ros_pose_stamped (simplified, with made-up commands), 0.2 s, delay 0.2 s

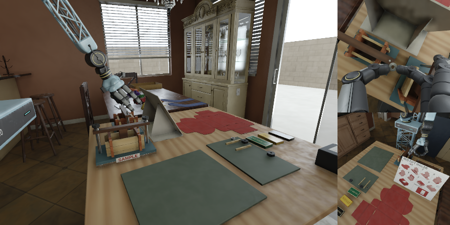R 544 397 218, 42 16 -89, 41 -91 3, 14, tips 0 -22 158, 30 108 170, 0 16 160, -30 108 169. Base. Camera 411 -574 439, 37 88 -29, 92 -40 -4
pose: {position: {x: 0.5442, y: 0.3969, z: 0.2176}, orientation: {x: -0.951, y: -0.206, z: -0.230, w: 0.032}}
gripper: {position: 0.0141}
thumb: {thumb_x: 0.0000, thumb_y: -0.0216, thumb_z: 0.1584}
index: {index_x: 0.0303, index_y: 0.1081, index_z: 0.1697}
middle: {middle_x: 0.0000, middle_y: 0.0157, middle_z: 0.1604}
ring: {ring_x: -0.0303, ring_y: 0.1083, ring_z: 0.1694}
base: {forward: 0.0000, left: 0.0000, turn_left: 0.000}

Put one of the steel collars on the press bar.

pose: {position: {x: 0.5384, y: 0.4050, z: 0.1890}, orientation: {x: -0.950, y: -0.210, z: -0.229, w: 0.035}}
gripper: {position: 0.0000}
thumb: {thumb_x: 0.0000, thumb_y: -0.0186, thumb_z: 0.1571}
index: {index_x: 0.0303, index_y: 0.1085, index_z: 0.1691}
middle: {middle_x: 0.0000, middle_y: 0.0112, middle_z: 0.1583}
ring: {ring_x: -0.0303, ring_y: 0.1082, ring_z: 0.1695}
